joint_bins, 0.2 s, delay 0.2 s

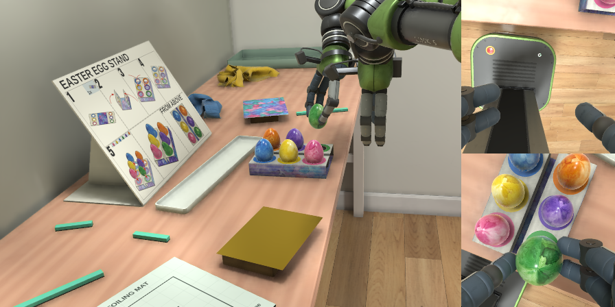R joints 17 -20 109 40 -107 43, 342 -198 112, 27 15 -95, 49 -87 0, 34, tips 0 -26 145, 12 25 146, -12 25 146. L joints -50 -29 120 34 -55 130, 209 -26 143, 1 -14 -99, 2 -99 14, 65, tips 0 41 141, 12 -40 142, -12 -41 142. Torso joints 771. Base. Camera 141 859 462, 34 -86 -37, -94 -33 -9

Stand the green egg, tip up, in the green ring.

129 131 112 126 138 119 39 128 128 128 128 128 128 128 128 128 128 128 128 128 128 128 131 128 128 128 128 128 128 128 128 128 128 128 128 128
